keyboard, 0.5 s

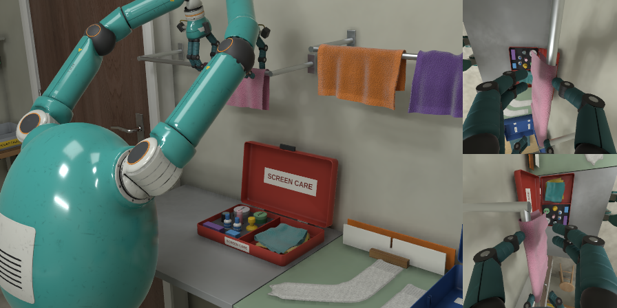R 57 293 1706, 18 96 20, -64 27 -72, 44, tips 0 -33 146, 12 28 147, -12 28 147. L -85 291 1840, 18 97 18, 65 -26 72, 39, tips 0 28 145, 12 -27 147, -12 -28 147. Base. Camera 846, -1 31 95, 100 4 0

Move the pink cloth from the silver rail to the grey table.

R> x16 thumb 0 3 -1 L> d1 f2 x1 thumb 0 0 1
